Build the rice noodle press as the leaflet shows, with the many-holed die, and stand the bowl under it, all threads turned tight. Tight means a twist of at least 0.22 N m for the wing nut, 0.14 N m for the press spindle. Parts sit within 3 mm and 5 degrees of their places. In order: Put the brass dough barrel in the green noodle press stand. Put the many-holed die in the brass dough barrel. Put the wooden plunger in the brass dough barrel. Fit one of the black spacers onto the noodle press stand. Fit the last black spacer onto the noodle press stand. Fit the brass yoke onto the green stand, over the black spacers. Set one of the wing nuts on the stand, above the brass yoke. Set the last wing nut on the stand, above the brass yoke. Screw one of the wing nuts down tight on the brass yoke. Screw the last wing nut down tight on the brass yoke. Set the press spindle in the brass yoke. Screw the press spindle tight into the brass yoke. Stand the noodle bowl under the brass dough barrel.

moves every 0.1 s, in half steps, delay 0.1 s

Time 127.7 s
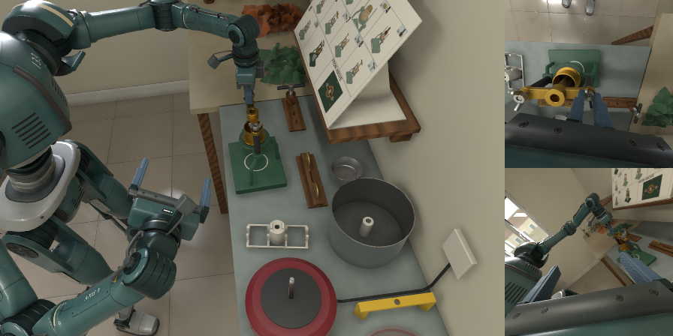C551 R460640361504517599590542489110e396671299 L492682456500600500508500600016e435639504

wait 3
L500500500500506500500
L500500500500540500500e499490503
L500500500500576500500
L500500500500596500500
L500500500500596500500
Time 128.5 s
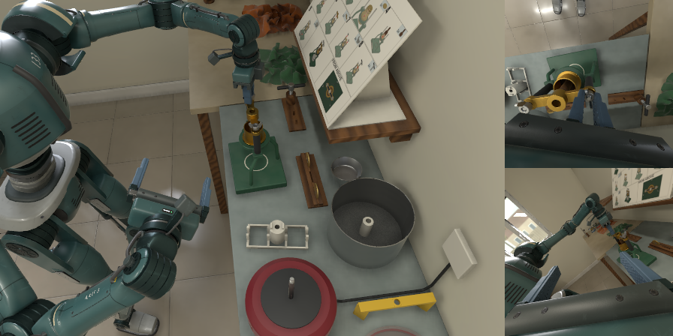C551 R460640361504517599590542489110e396671299 L492682456500600500543500590016e435637505

L500500500500588500500
L501500502500578500500
L501500502500564500500
L501500502500548500500
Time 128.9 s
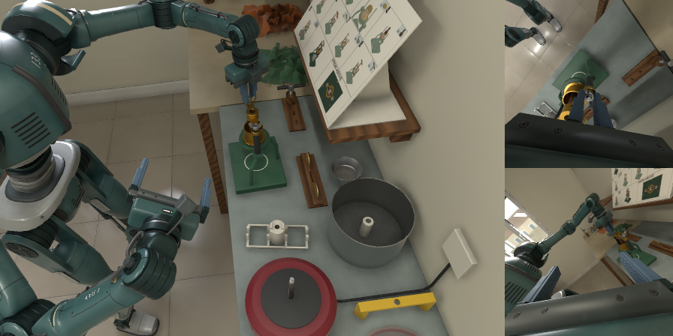C551 R460640361504517599590542489110e396671299 L492682456500600500586500550016e435637505

L501500502500528500500
hold
L501500502500504500500
hold
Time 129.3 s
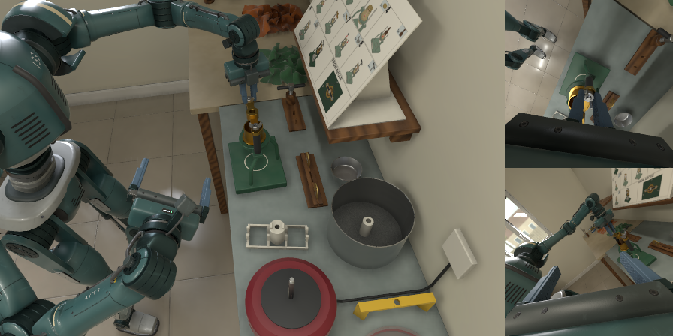C551 R460640361504517599590542490110e396671299 L492682456500600500593500536017e435637505

L501500502500502500526
hold
hold
hold
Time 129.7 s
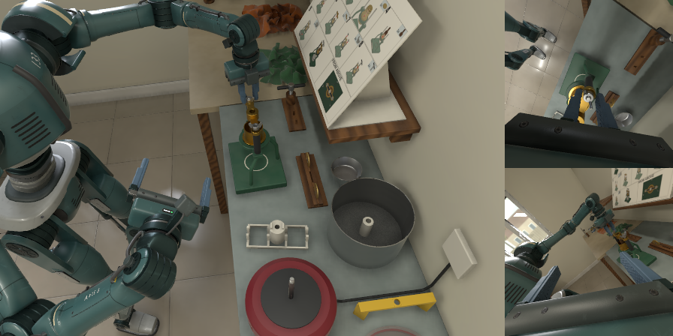C551 R460640362504517599590542489110e396671299 L492682456500600500594500535035e435637505

hold
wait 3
L499498498
L499484498
L502466499e501480502
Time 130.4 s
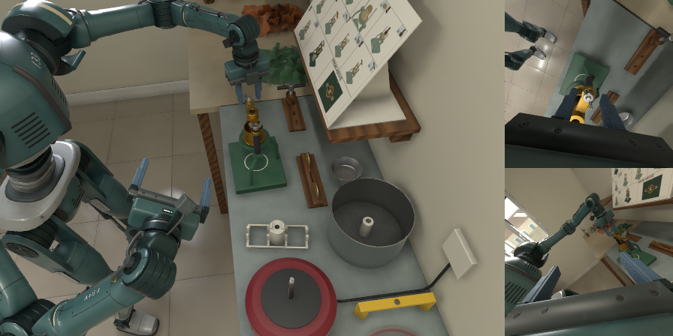C551 R460640361504517599590542489110e396671299 L492681456500600500594500535043e435637505

L502460499
L500466500
L500480500
hold
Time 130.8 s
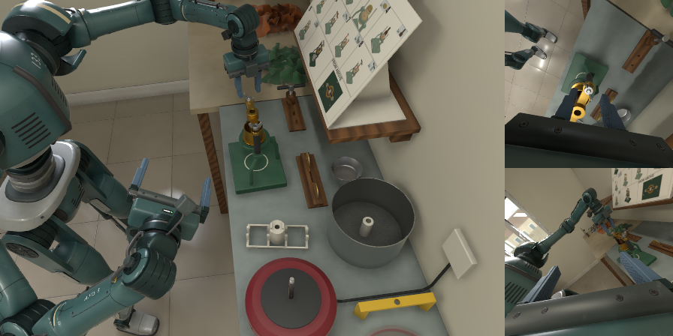C551 R460640361504517599590542490110e396671299 L492674456500600500594500535043e436633504

hold
hold
L500494493500484500500
L504488484500464500500
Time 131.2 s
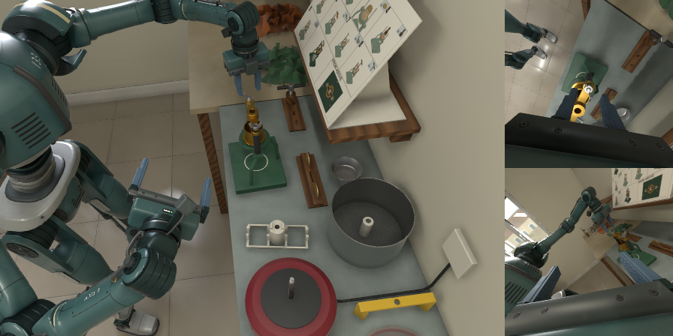C551 R460640362504517599590542489110e396671299 L492673455500600500592500539043e436633504

L510486473501446497500
L512490465501434497500
L511494463500428500500
L510496466500426500500
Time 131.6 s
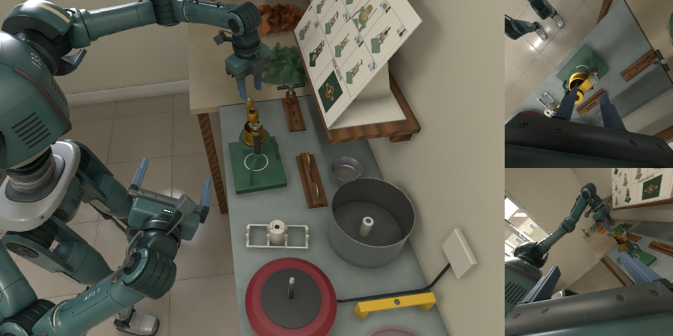C551 R460640361504517599590542489110e396671299 L494671449501600500567500575043e439633498

L509498469500426500500e512496474
L508498470500426500500e511498475
L507498473500426500500e511500475
L508500474500426500500e509502476
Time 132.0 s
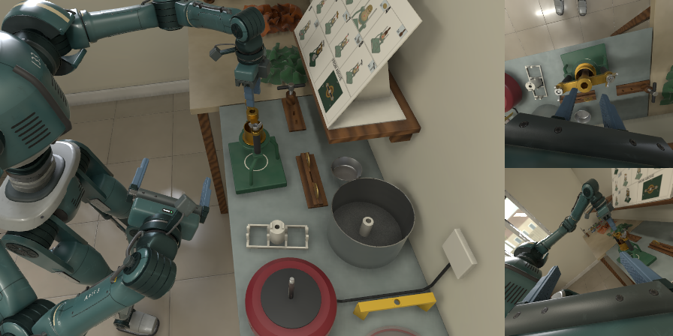C551 R460640361504517599590542489110e396671299 L496670442501600501519499598043e442633493

L510500471500426500500e510498473
L510498466500426500500
L512498458500428500500
L516498453497432499500
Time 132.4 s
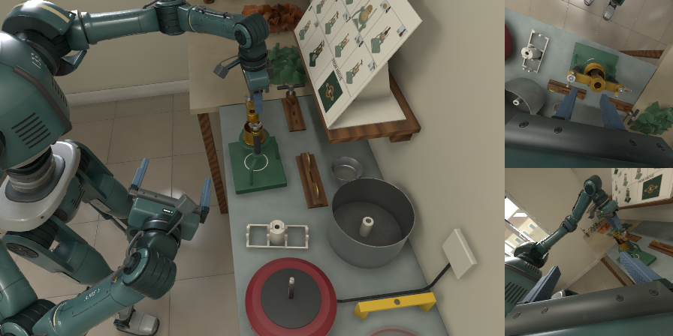C551 R460640362504517599590542489110e396671299 L498670435500600501467499594043e444632486

L514504457499444498500
L510508466500460500500
L506508483500478500500
hold
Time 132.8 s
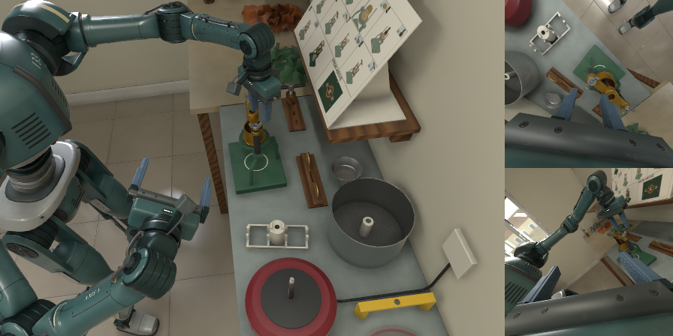C551 R460640361504517599590542489110e396671299 L500671428500600500440500580043e446633478

L500500500
hold
L500502500
L498514501
L498528501
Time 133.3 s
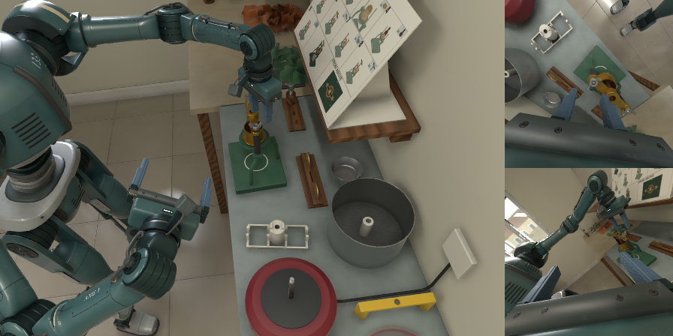C551 R460640361504517599590542489110e396671299 L500672428500600500440500580043e446633479

L499536498
L501536497
L509526495
L516514493
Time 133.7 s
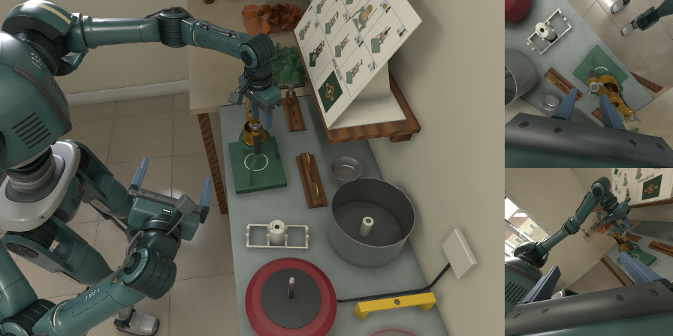C551 R460640361504517599590542489110e396671299 L500679428500600500440500580043e446637478

L523504484
L522500475
L513500467
L499500463
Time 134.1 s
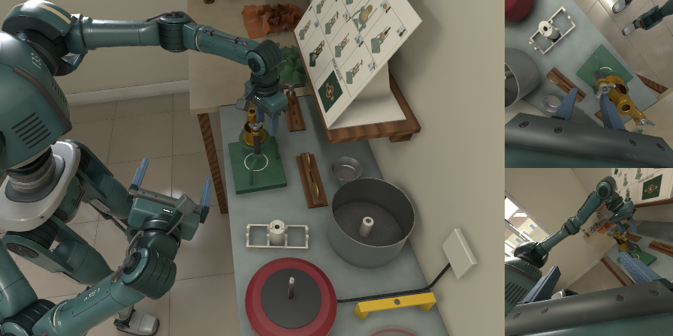C551 R460640362504517599590542489110e396671299 L504680424500600500440500580043e447635471

L485500463
L470500465
L459500482e495504526
L459500506e494506541
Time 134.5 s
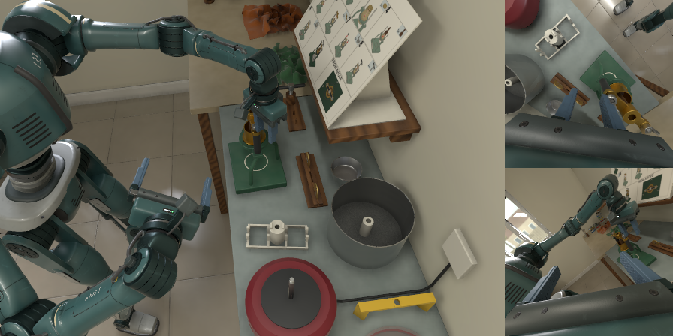C551 R460640361504517599590542490110e396671299 L500680417501600500440500580042e447636471

L469500526
L477500539
L501500541
L523500538
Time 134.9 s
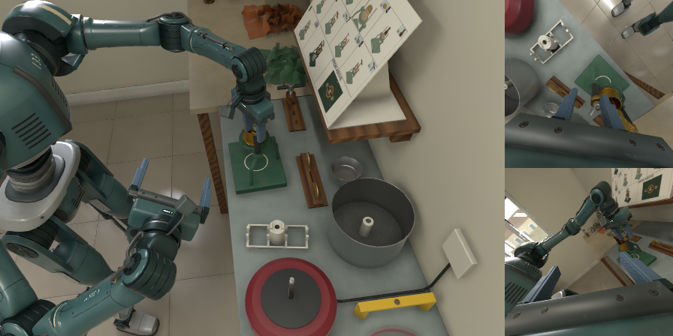C551 R460640361504517599590542490110e396671299 L495680422501600500440500580042e445638479

L537502527500500500500
L541500515
L538500494
L529500474
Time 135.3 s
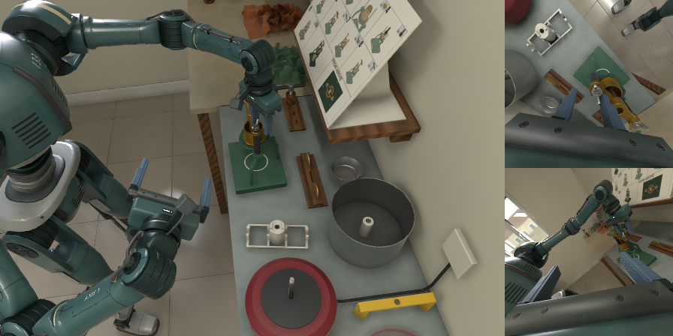C551 R460640362504517599590542489110e396671299 L502680427500600500440500580043e446636475

L510500462
L493500457
L475500462
L461500465
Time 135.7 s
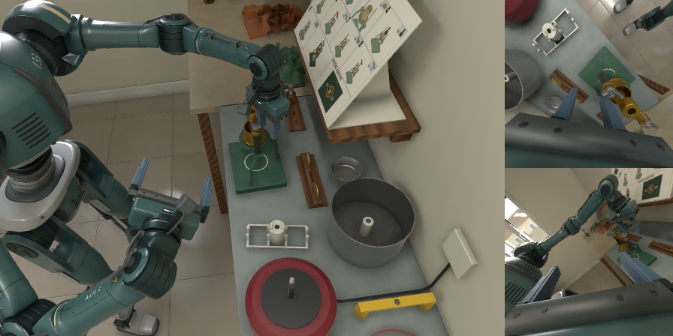C551 R461640362504517599590542489110e396671299 L504680421501600500440500580042e447636470

L458500492
L464502517
L478502534
L488502538
